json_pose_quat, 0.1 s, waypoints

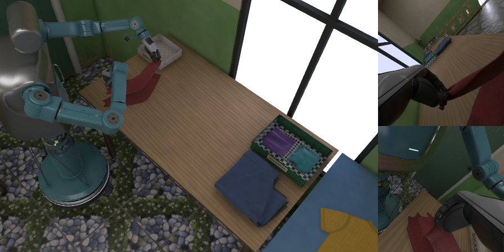R 377 12 177, -1 2 -100, -36 93 2, 0, tips 16 43 123, 21 56 125, 4 55 124. L 654 121 175, 12 -11 -99, -43 89 -16, 0, tips 16 -43 122, 20 -56 125, 4 -54 124. Base. Camera 304 -1265 1538, 22 53 -82, 94 -35 3
{"right": {"position": [0.377, 0.012, 0.177], "rotation": [0.002, 0.184, -0.983, -0.010], "gripper": 0.000, "thumb": [0.016, 0.043, 0.123], "index": [0.021, 0.056, 0.125], "middle": [0.004, 0.055, 0.124]}, "left": {"position": [0.654, 0.121, 0.175], "rotation": [0.045, -0.223, 0.971, -0.070], "gripper": 0.000, "thumb": [0.016, -0.043, 0.122], "index": [0.020, -0.056, 0.125], "middle": [0.004, -0.054, 0.124]}, "base": [0.000, 0.000, 0.000]}

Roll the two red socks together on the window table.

{"right": {"position": [0.397, -0.027, 0.170], "rotation": [0.001, 0.183, -0.983, -0.018], "thumb": [0.017, 0.057, 0.117], "index": [0.020, 0.044, 0.121], "middle": [0.004, 0.051, 0.122]}, "left": {"position": [0.674, 0.080, 0.169], "rotation": [0.088, -0.237, 0.960, -0.120], "thumb": [0.017, -0.057, 0.116], "index": [0.021, -0.045, 0.120], "middle": [0.004, -0.052, 0.122]}}
